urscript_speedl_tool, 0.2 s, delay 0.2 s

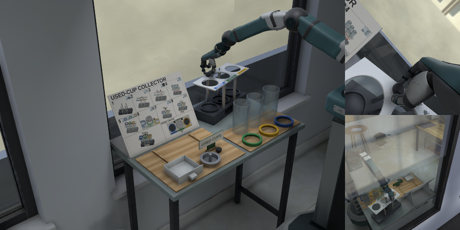R 162 852 1910, 0 100 0, -74 0 67, 17, tips 14 24 124, 16 67 125, 7 45 70. Base. Camera 1077, -1 50 87, 100 3 0

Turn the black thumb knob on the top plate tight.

speedl(in_tool([0.000, 0.000, 0.000, 0.00, 0.00, 0.00]), a=5)
rq_move(244)
set_thumb([-0.011, 0.027, -0.004])
set_index([0.014, -0.025, -0.004])
set_middle([0.000, 0.000, 0.000])
set_base([0.000, 0.000, 0.00])
